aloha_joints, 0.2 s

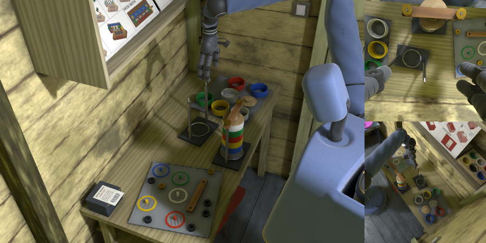R joints 148 26 -131 103 -69 47 48, 714 -171 461, 0 1 -100, -33 94 1, 104, tips 0 -64 177, 15 62 178, -15 62 178. Torso joints 638. Base. Camera -272 932 1432, 56 -52 -65, -71 -70 -5
[2.583, 0.452, -2.291, 1.802, -1.203, 0.815, 0.833, 0.68, 0.000, -0.064, 0.177, 0.015, 0.062, 0.178, -0.015, 0.062, 0.178, 0.638, 0.000, 0.000, 0.000]

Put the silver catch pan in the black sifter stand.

[2.550, 0.493, -2.330, 1.790, -1.210, 0.762, 0.712, 0.69, 0.000, -0.065, 0.177, 0.015, 0.063, 0.178, -0.015, 0.063, 0.178, 0.637, 0.000, 0.000, 0.000]
